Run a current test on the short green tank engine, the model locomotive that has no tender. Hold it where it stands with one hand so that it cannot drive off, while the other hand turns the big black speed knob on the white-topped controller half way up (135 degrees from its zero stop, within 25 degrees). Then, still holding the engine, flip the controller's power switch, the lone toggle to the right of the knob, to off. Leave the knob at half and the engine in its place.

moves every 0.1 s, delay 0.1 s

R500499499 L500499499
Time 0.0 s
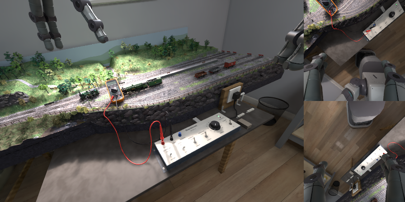C532 R557509274500600500407500537126t500425646i512574647m488574647e612495209 L462497316500600500593500463126t500575645i512426647m488426647e398483261

R500501501500499500500t500506500i500494500m500494500 L498500501500499500500
R501505505500497500500t500512500i500489500m500489500 L494502505501498500500
R501511511500494500500t500511500i500489500m500489500 L489507513502496500500
R501518518500491500500t500509499i500490499m500490499 L482511521503494500500
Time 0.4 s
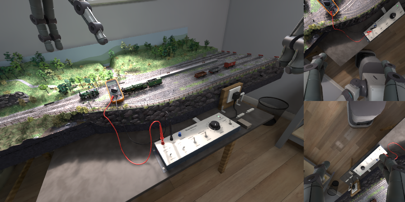C532 R558511277500600500406500533110t500436646i512563647m488563647e613496211 L459498319500600501594500466126t500575645i512426647m488426647e397484262

R502524525500488500500t500507500i500489500m500489500 L476515529504492500500
R502529530500485500500t500506500i500489500m500489500e501515521 L472518534505491500500
R502532532501483500500t500506500i500488500m500488500e500515522 L470519537505490500500
R503532533501483500500t500506500i500489500m500489500e500517523 L468520537505490500500
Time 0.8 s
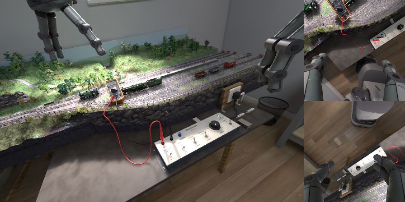C532 R558524289500600499401500512089t500444646i512550647m488550647e613502219 L448506333500600507598502479126t500575645i512426647m488426647e392488264

R503531532501484500500t500507500i500496500m500496500e498517524 L469519536505490501500
R503532532501484500500t500508500i500496500m500496500 L470519536505489501500
R503533532501484500500t500509500 L470519537505489500500
R503532533500483500500t500503500i500493500m500493500 L470519538506489500500
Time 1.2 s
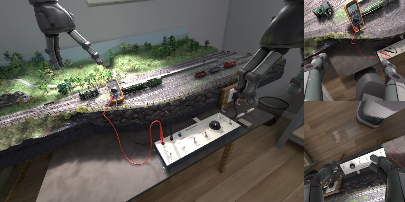C532 R560538304500600500401500488074t500453646i512544647m488544647e613509228 L435515350498599513600503494126t500575645i512426647m488426647e389492267

R503531532500483500500t500499500i500499500m500499500e492517523 L470520537506490501500
R503532532501484500500t500498500e491516522 L470519536506490501500
R503532531501484500500t500509499i500495499m500495499 L470519536505490500500
R503532531501484500500t500502500i500501500m500501500 L470519536505490500500
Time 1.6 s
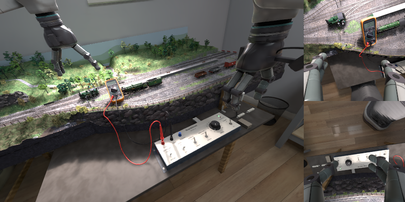C532 R561552318500600499407499465069t500454646i512541647m488541647e610516237 L422524367495598520600503509126t500575645i512426647m488426647e388496272

R504532533501484500500t500504500i500499500m500499500 L470520537505489501500
R503532532501484500500t500498500i500503500m500503500 L471519537506489501500
R503532532501483500500e482517522 L470519537506490501500
R503531532501484500500i500502500m500502500 L470519536506490500500
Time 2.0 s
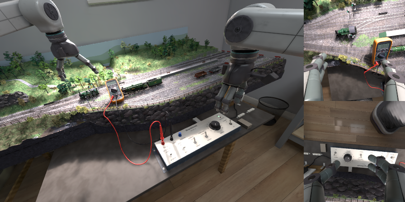C532 R562567332500600499418499443068t500456646i512542646m488542646e604524246 L409533383491596525597502525126t500575645i512426647m488426647e391500279

R503529530501485500500 L472517533505490500500
R502527526501486500500 L476515529505491500500
R502519519501490499500 L483511522504494501500
R502512512501493499500 L488506514503496501500
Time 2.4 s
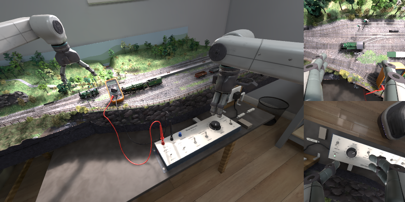C532 R563578344500600499431500428069t500456646i512542647m488542647e597531253 L398541396488595530593500537126t500575645i512426647m488426647e394505286

R501505505501496500500 L494502506
R501501501 L498500501501499500500
hold
hold
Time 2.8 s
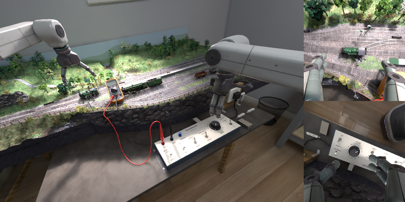C532 R563580346500600500433500426069t500456646i512542647m488542647e595532254 L396542399487594531592500539126t500575645i512426647m488426647e395506288

R500499498
hold
hold
L501496496
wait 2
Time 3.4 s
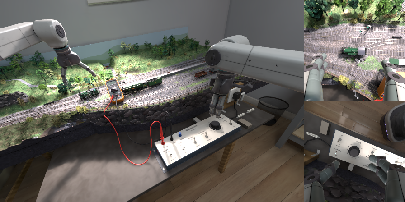C532 R563580346500600500433500426069t500456646i512542647m488542647e596532254 L396541399487594531592500539126t500575645i512426647m488426647e395506288

hold
R501504499t500502500i500498500m500498500 L500504500499500500500t500498500i500502500m500502500
R501511499t500507500i500493500m500493500 L499512502498500499500t500497501i500502501m500502501
R501522499t500508500e498509504 L497524506497499498500t500493503i500506502m500506502
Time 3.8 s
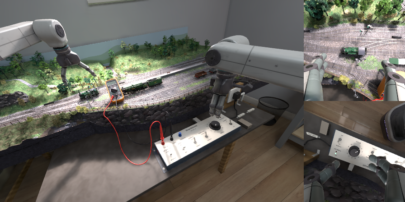C532 R563581346500600500433500426067t500457646i512542647m488542647e596534255 L396543399487595530592500539126t500574646i512427647m488427647e396507289

R501529499t500507500 L495532509497499498500t500498501i500501501m500501501
R501532499t500501500i500498500m500498500 L495536509497499499500t500495501i500504501m500504501
R500529499t500504500i500495500m500495500 L497533508498500499500t500493502i500506502m500506502
R500524498t500510498i500492499m500492499 L497528506t500492502i500507502m500507502
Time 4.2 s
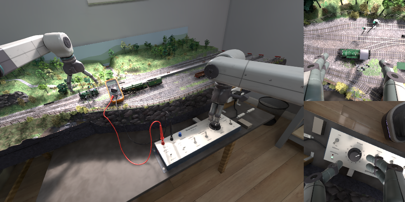C532 R564594346500600500433500426055t500463646i512536647m488536647e597539255 L394557403489596525592500540121t500568648i512431648m488431648e397514295

R500518498t500502500i500498500m500498500 L498523504t500505498i500497498m500497498
R500513498t500504500i500497500m500497500 L499515502
R501508498t500498501i500501501m500501501 L500508500t500508497
L500502499i500497499m500497499
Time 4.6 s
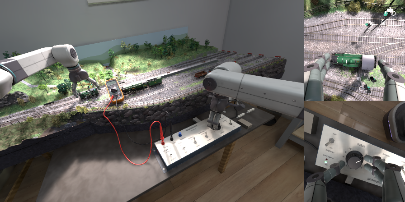C532 R563602346500600500433500426044t500469645i512531646m488531646e598542255 L393567406490596524592500540123t500571647i512431647m488431647e397517296

Ri500501500m500501500
hold
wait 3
R501498498
R501497497
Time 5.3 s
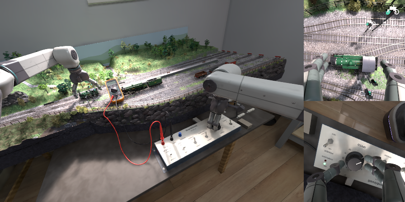C532 R564602346500600500433500426046t500468646i512532647m488532647e598542255 L393567406490596525592500540126t500573646i512428647m488428647e397518296

hold
hold
hold
Rt500505500i500495500m500495500 Lt500494500i500505500m500505500
hold
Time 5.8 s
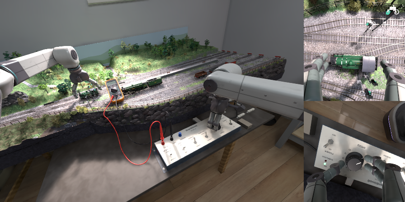C532 R564602346500600500433500426045t500469646i512531647m488531647e599542255 L393567406490596525592500540125t500571646i512430647m488430647e397518296

Rt500505500i500495500m500495500 Li500504500m500504500
Rt500505500i500495500m500495500 Lt500497500i500504500m500504500
Rt500505500i500495500m500495500 Li500504500m500504500
Rt500501500i500495500m500495500 Lt500498500i500504500m500504500
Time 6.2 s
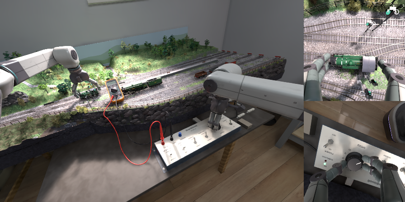C532 R564602346500600500433500426033t500474646i512525647m488525647e599542255 L393567406490596525592500540112t500565646i512436647m488436647e397518296

Ri500495500m500495500 Lt500497500i500504500m500504500
Ri500498500m500500499 Li500504500m500504500
Rt500507498i500498499m500497499 Lt500497500i500504500m500504500
Rt500511497i500496498m500495498 Lt500497500i500504500m500504500
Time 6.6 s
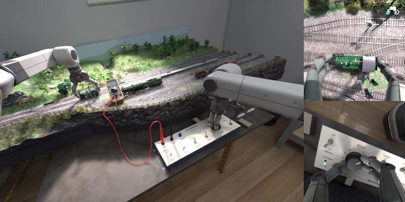C532 R564602346500600500433500426032t500474646i512522647m488524647e599542255 L393567406490596525592500540105t500563646i512441647m488441647e397518296

Rt500514496i500493498m500491498 Lt500500499i500499500m500504500
Ri500492498 Lt500499500i500501500m500501500
Lt500494502i500504501m500503501
Lt500488502i500508501m500507501
R500498498500504500500 Lt500488502i500509501m500508501
R500498498500513500500e494499503 Lt500488501i500510501m500510501
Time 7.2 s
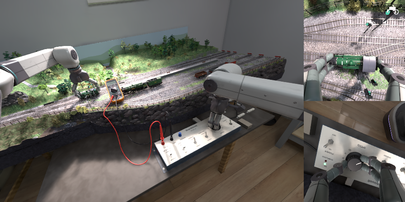C532 R564602346500600500433500426029t500476646i512522646m488523647e599542255 L393567406490596525592500540102t500561646i512442647m488442647e397517296

R500498498500524500500
R500498498500536500500 Lt500488501
R500498498500543500500e494499503
R500498498501546500500
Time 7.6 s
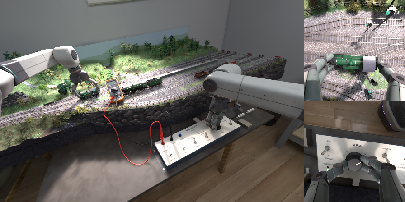C532 R564602346500600500409500459029t500476646i512522646m488523647e598541255 L393567406490596525592500540101t500560646i512442647m488442647e397518296

R500498498501545500500
R501498498501546500500e496499502
R501498498500545500500
R500498498500546500500e494498503
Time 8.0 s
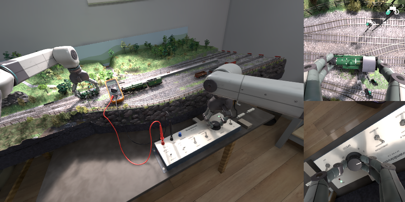C532 R564602346500600500403500525029t500476645i512522647m488523647e598539254 L393567406490596525592500540101t500560646i512442647m488442647e397517296

R500498498500546500500
R500498498501545500500e495498502
R500498498501545500500
R501498497500546500500e494498503
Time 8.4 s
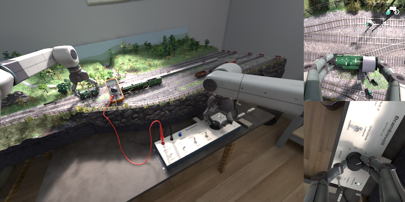C532 R563602346500600500440500580029t500476645i512522647m488523647e598537254 L393567406490596525592500540101t500560646i512442647m488442647e397517296

R501499498500541500500
R500499498500532500500
R501498498500521500500
R501498498500510500500
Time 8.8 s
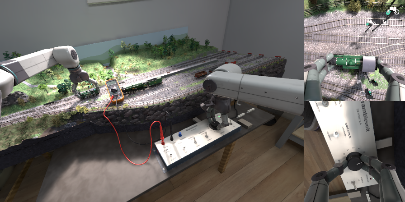C532 R563602346500600500489500599029t500477645i512523647m488524647e598537254 L393567406490596525592500540101t500560646i512442647m488442647e397517296

R501498498500503500500
hold
hold
hold
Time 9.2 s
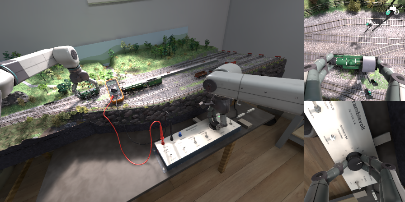C532 R563602346500600500495500600029t500476645i512523647m488524647e598536254 L393567406490596525592500540101t500560646i512442647m488442647e397517296

hold
hold
hold
hold
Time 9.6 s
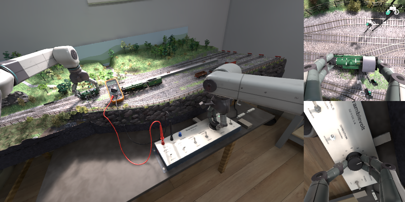C532 R563602346500600500495500600029t500477645i512523647m488524647e598536254 L393567406490596525592500540101t500560646i512442647m488442647e397517296

hold
hold
Rt500510497i500491497m500490497
Rt500506498i500495498m500494498
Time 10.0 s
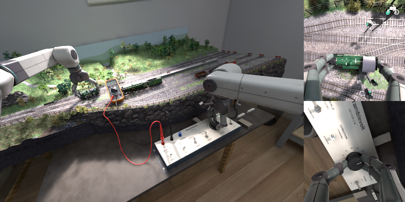C532 R563602346500600500495500600029t500476645i512523647m488524647e598536254 L393567406490596525592500540101t500560646i512442647m488442647e397517296

Rt500501500i500499500m500499500
R501496498t500499500i500501500m500501500
R501492498t500498500i500501500m500501500
R502489498t500498500i500502500m500502500e495496501
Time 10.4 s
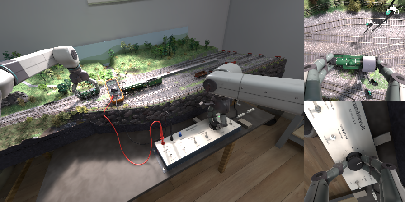C532 R564601346500600500495500600032t500475646i512525647m488526647e598536254 L393567406490596525592500540101t500560646i512442647m488442647e397517296

R504486498t500497500i500502500m500502500
R509487499t500493500i500508500m500507500
R517492499t500492500
R523498499
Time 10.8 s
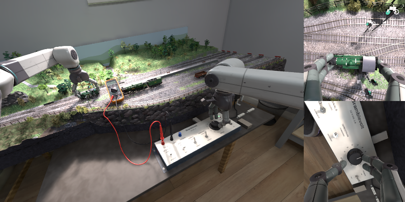C532 R566597346500600500495500600042t500470646i512530647m488530647e599534253 L393567406490596525592500540101t500560646i512442647m488442647e397518296

R526502499
R522504498
R516506496
R511507494
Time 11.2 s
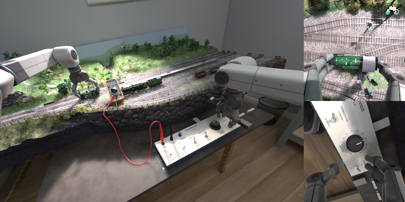C532 R576598346500600500495500600050t500466646i512533647m488533647e602536251 L393567406490596525592500540101t500560646i512442647m488442647e397518296

R507506492e504502497
R505504490
R504500489
R504499489
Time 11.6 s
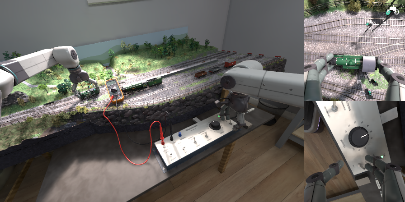C532 R578601343500600500495500600050t500466646i512533647m488534647e606535248 L393567406490596525592500540101t500560646i512442647m488442647e397518296

R504499491m500498499
R503499494m500497499
hold
Rm500499500
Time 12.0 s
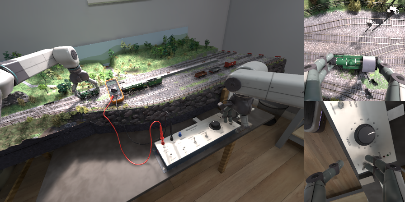C532 R580601340500600500495500600050t500466646i512533647m488533646e608535247 L393567406490596525592500540101t500560646i512442647m488442647e397518296

hold
hold
R500497499t500495500i500505500m500505500 Lt500494501i500505501m500506501
R500494499t500490500i500510500m500510500 Lt500499500i500501500m500501500
R500490499 Lt500501500i500499500m500499500
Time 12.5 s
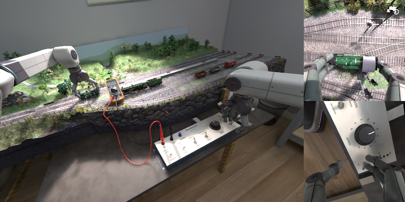C532 R580600340500600500495500600058t500461646i512537647m488537647e608535247 L393567406490596525592500540102t500561646i512442647m488442647e397518296

R500487499 Lt500501500i500498500m500498500
R500484498 Lt500502500i500498500m500498500
R501481498 L501497497t500502500i500497500m500497500
R502478496e496492500 L501493496t500507500i500492500m500492500
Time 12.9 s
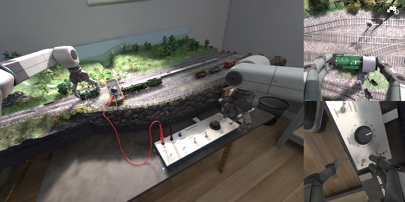C532 R580594340500600500495500600069t500456646i512543647m488542647e608533246 L393567406490596525592500540107t500564646i512439647m488440647e397517296

R502476493e497490499 L502487494t500510500i500487500m500487500
R503472492e498490498 L503478492t500507501i500490500
R503472492e498492499 L504471490t500505500i500494500
R504472492e498491498 L505464489501500501500t500503500
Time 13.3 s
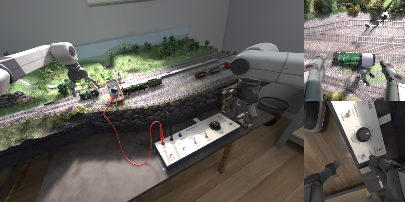C532 R581584338500600500495500600069t500456646i512543647m488543646e608528244 L394559404490596525592500540126t500573646i512426647m488427647e397514295

R504473492 L505462488503500501500
R503472492 L505460487504500502500
R502475492 L504461487504500502500
R502481494 L504469490
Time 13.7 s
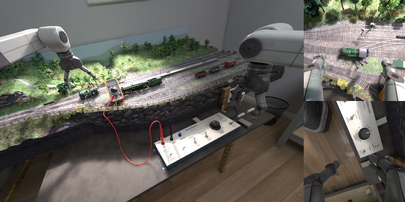C532 R582573335500600500495500600069t500456646i512543647m488543646e609523242 L396544400487595530592500540126t500575646i512426647m488426647e396507289

R502487496 L503480493501499501500
L502490496
hold
L500498498
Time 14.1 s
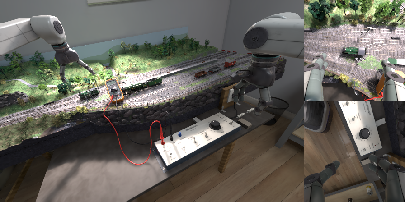C532 R582570335500600500495500600069t500456646i512543647m488543646e609522241 L396539398486594530591500540126t500575646i512426647m488426647e397505288

hold
hold
R501498498
hold
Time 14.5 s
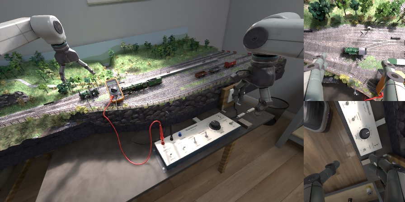C532 R582570335500600500495500600069t500456646i512543647m488543646e609522241 L396539399486594530591500540126t500575646i512426647m488426647e397505288

hold
hold
hold
hold
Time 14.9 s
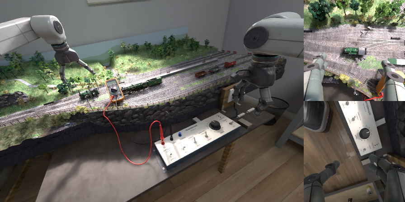C532 R582570334500600500495500600069t500456646i512543647m488543646e609522241 L396539399486594530591500540126t500575646i512426647m488426647e397505288

done
